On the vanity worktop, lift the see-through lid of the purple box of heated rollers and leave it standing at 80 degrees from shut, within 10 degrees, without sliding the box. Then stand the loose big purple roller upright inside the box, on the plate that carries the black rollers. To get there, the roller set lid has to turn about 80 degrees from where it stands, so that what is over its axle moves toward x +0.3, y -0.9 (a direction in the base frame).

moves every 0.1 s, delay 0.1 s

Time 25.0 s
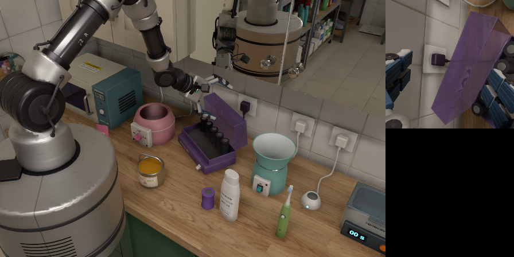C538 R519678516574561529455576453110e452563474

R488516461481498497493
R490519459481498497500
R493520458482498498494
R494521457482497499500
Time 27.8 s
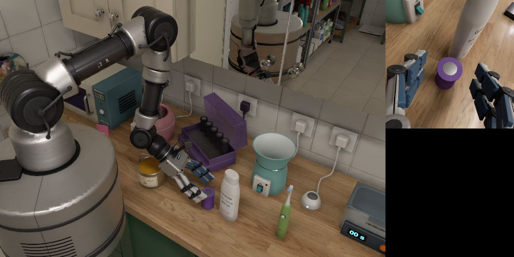C538 R507719450572566479472500404072e473596473

R508518498
R506513498
R503507499
hold
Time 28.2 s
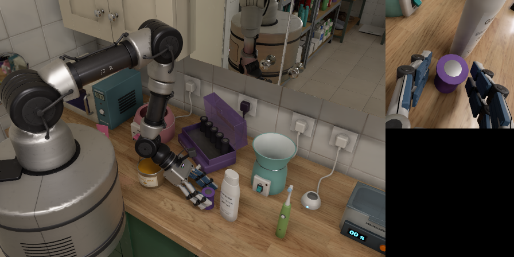C538 R510725449572566479472500404062e476602472

hold
R500500500500500500468
R501500500
hold
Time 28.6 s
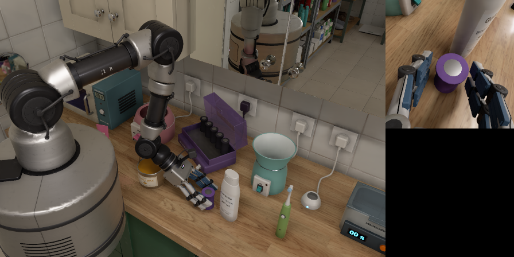C538 R510725449572566479472500404054e476602472

hold
hold
hold
hold
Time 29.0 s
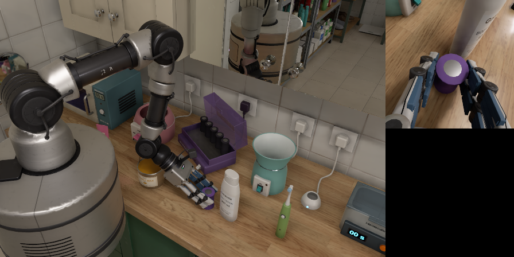C538 R510725449573566479472500404042e476602472

hold
hold
hold
R500492501
R500482502500499500500
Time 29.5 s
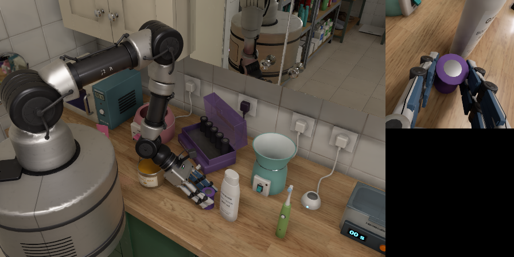C538 R510725449573566479472500404041e476602472

R500472506500497500500
R500466510500496500500
R500463518500493500500
R500463525500490500500
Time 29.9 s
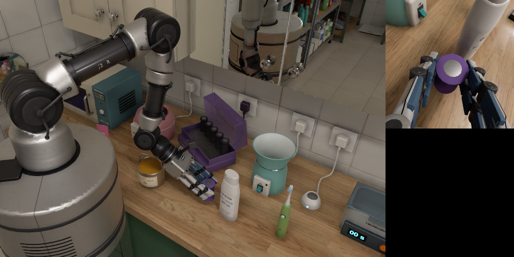C538 R510713452573566482476500403041e472587471

R500469534500487500500
R501476542500485500500
R501484547500484500500
R501490550500483500500
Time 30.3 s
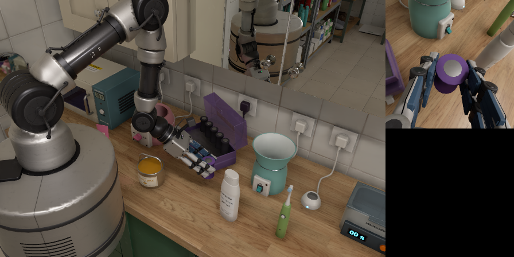C538 R510702464575566494492500400041e466577472

R501494550500483500500
R501498550501483500500
R500501548501484500500
R500504546500485500500
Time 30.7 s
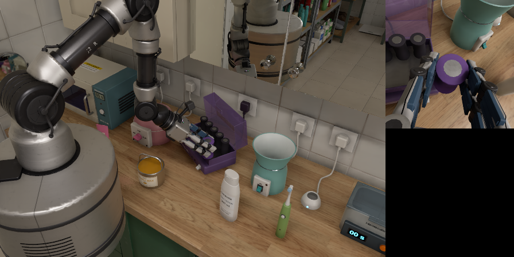C538 R509699487574566514519500402041e459575476

R500507542500487500500
R500510536501489500500
R500510528501491500500
R500510520500494500500
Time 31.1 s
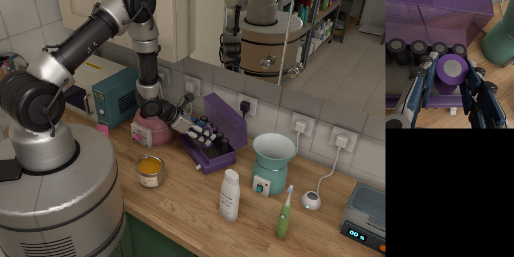C538 R509701503571566526534500406041e458577480

R500506510500497500500
hold
R500500500
hold
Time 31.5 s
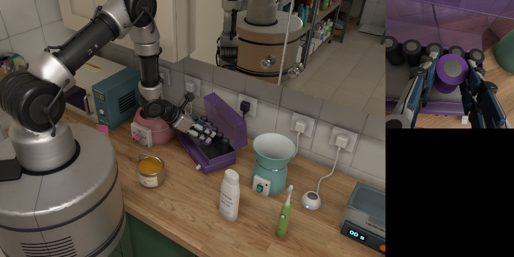C538 R509704508569566530539500408041e458580481

hold
R500508499
R500515499
R501518499
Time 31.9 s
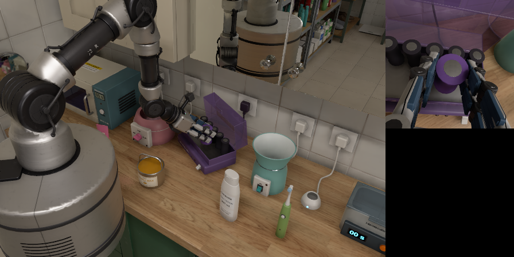C538 R509705508569566530539500408041e458581482

R501516500
R500513500
R499510500
R499506500
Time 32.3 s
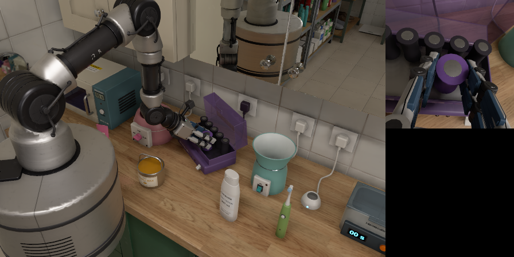C538 R509712508570566530539500408041e460589484

hold
hold
R500501500500500501515
hold
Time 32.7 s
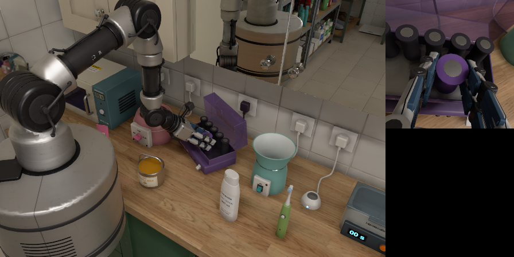C538 R509713508569566530539500408042e460589484

hold
hold
hold
hold
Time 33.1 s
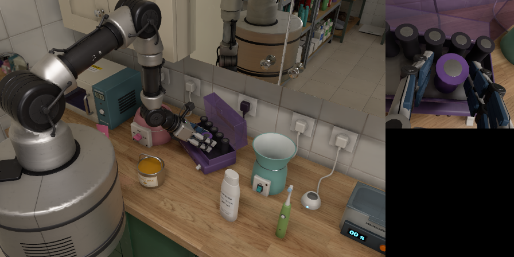C538 R509713508569566530539500408057e460589484

R498496499
R494490498
R490482496500499500506
R486475494
R484469493500500500511
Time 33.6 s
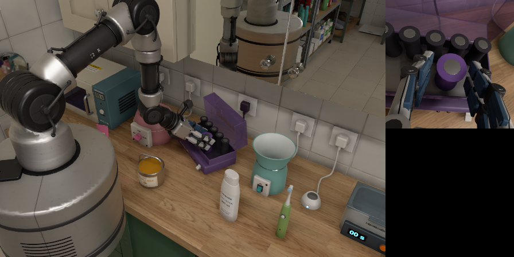C538 R507710507569566530539500408058e459585483

R482466493
R482465493500500500507
R482465492
R485471493500500500504
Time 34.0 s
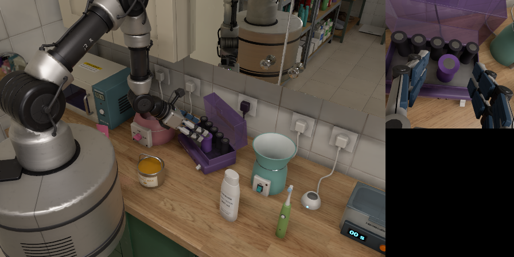C538 R499694503569566530540501408074e451568479

R488477495
R492486497
R497493499
hold
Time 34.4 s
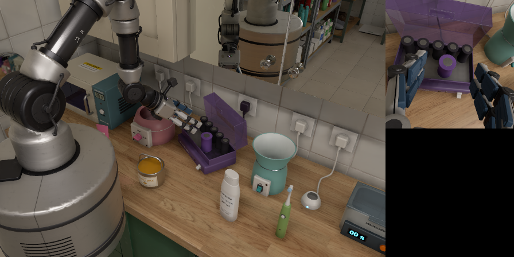C538 R495686501569566530540501408076e447561476

hold
hold
hold
hold
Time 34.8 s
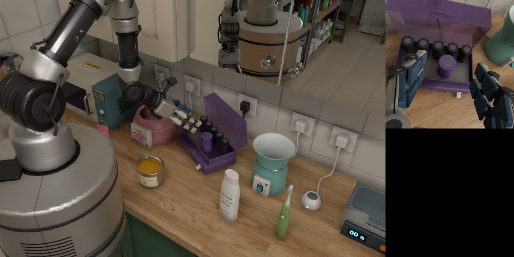C538 R495685501569566530540501408076e446561476

hold
hold
hold
hold
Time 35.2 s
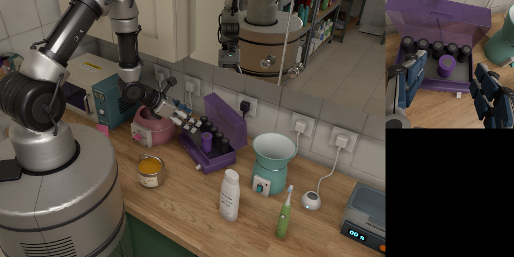C538 R495685501569566530540501408076e446561476

hold
hold
hold
hold
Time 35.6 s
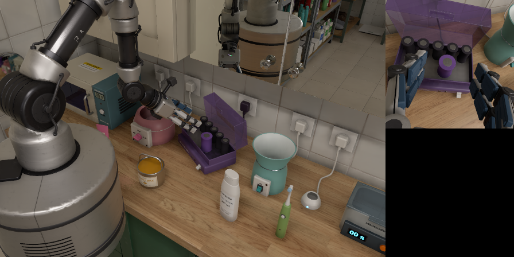C538 R495685501569566530540501408076e446561476

done
